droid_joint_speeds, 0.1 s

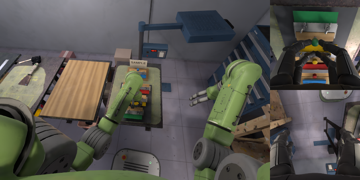R joints 18 -31 96 51 111 159 3, 433 -311 204, 0 0 -100, 0 100 0, 126, tips 18 -74 147, 18 74 147, -18 74 147, -18 -74 147. L joints -19 -22 62 65 49 -133 -18, 437 75 66, 0 0 -100, -7 100 0, 14, tips 18 15 146, 18 -15 146, -18 -4 147, -18 7 146. Torso joints 747. Base. Camera 100 11 780, 52 9 -85, 17 -99 0

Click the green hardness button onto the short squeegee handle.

[0.00, 0.00, 0.00, 0.00, 0.00, 0.00, 0.00, 0.00, 0.000, 0.000, 0.000, 0.000, 0.000, 0.000, 0.000, 0.000, 0.000, 0.000, 0.000, 0.000, -0.01, -0.04, -0.06, 0.05, -0.05, 0.08, -0.05, 1.00, 0.000, 0.000, 0.000, 0.000, 0.000, 0.000, 0.000, 0.000, 0.000, 0.000, 0.000, 0.000, 0.000, 0.000, 0.000, 0.00]
